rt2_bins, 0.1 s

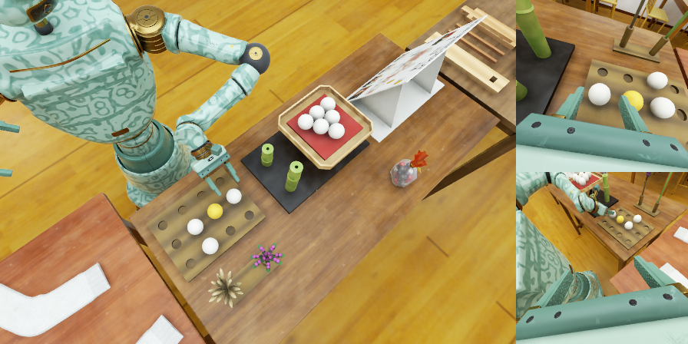R 311 -181 329, 20 71 -68, 97 -25 2, 110. L 515 265 69, 75 20 -64, 26 -96 1, 63. Base. Camera 847 219 945, -35 16 -92, 43 90 0

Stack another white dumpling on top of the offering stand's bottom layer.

0 128 128 128 128 128 128 0 134 130 117 128 128 128 108 128 128 128
